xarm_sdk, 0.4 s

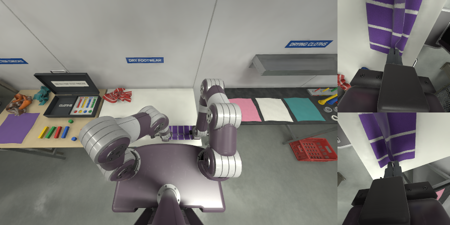R 307 -193 909, 26 0 -97, 97 0 26, 6. L 295 21 908, 26 0 -97, -97 1 -26, 2. Base. Head 0 60. Camera 9 -1 1764, 50 0 -87, 0 -100 0
right.set_servo_cartesian([307.4, -192.8, 908.9, 164.9, 0.1, 90.0])
right.set_gripper_position(58)
left.set_servo_cartesian([294.8, 21.4, 907.6, -165.0, 0.0, -90.4])
left.set_gripper_position(19)
base.move(0.0, 0.0, 0.0)
head.move(0.0, 60.0)

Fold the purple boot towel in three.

right.set_servo_cartesian([299.4, -192.5, 899.3, 160.4, 0.0, 90.0])
right.set_gripper_position(63)
left.set_servo_cartesian([286.6, 24.4, 898.0, -165.0, 0.1, -90.4])
left.set_gripper_position(14)
